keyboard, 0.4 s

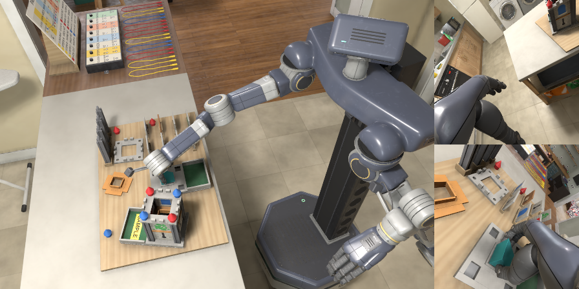R -246 1153 822, 10 99 -2, -25 4 97, 40, tips 15 19 124, 24 73 125, 6 73 125, -10 43 56, -22 42 51. L 311 940 391, 0 100 0, 92 0 38, 96, tips 15 12 123, 21 -106 124, 4 -106 125, -13 -107 122, -28 -104 102. Base. Camera 1219, -3 77 64, 100 3 0

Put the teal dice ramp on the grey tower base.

R> d1 f3 s1 i1 j3 x14
